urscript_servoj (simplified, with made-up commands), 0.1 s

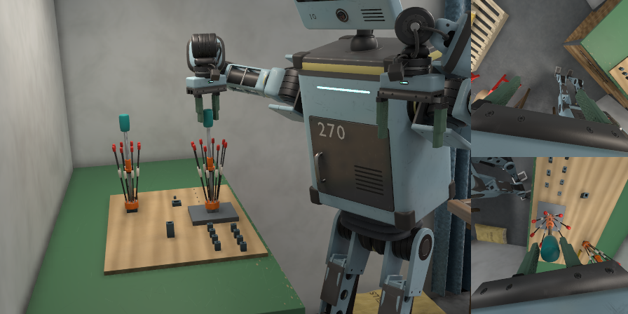R joints 127 86 -88 133 -68 110 147, 260 -380 323, 0 0 -100, 99 -11 0, 41. L joints 128 69 -86 120 115 -111 56, 322 333 378, 0 0 -100, 0 -100 0, 110. Torso joints 509. Base. Camera 1262 924 625, -62 -74 -25, -76 65 -4
right: servoj([2.2203, 1.5002, -1.5415, 2.3145, -1.1830, 1.9219, 2.5681])
right: rq_move(159)
left: servoj([2.2384, 1.2026, -1.5022, 2.0865, 2.0121, -1.9335, 0.9726])
left: rq_move(0)
set_torso([0.509])
set_base([0.000, 0.000, 0.0000])

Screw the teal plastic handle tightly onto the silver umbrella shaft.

right: servoj([2.1846, 1.5036, -1.5013, 2.3205, -1.1834, 1.9253, 2.0916])
